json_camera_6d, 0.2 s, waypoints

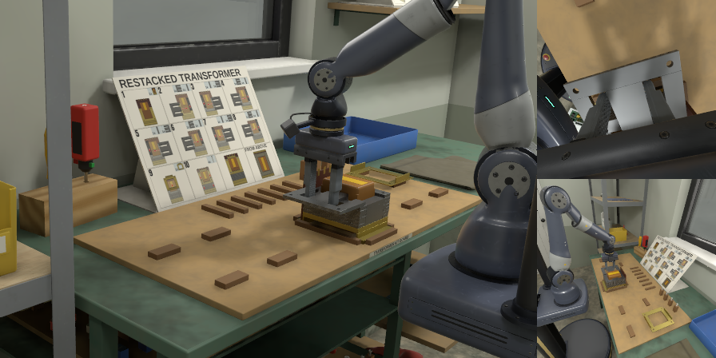R 100 32 1337, -5 96 27, -76 -21 61, 44. Base. Camera 1375, 6 -96 -28
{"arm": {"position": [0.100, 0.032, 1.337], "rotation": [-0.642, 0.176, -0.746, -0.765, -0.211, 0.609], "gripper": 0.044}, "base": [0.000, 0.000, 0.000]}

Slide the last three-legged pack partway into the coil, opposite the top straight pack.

{"arm": {"position": [0.101, 0.032, 1.339], "rotation": [-0.643, 0.177, -0.745, -0.764, -0.211, 0.609], "gripper": 0.034}, "base": [0.000, 0.000, 0.000]}
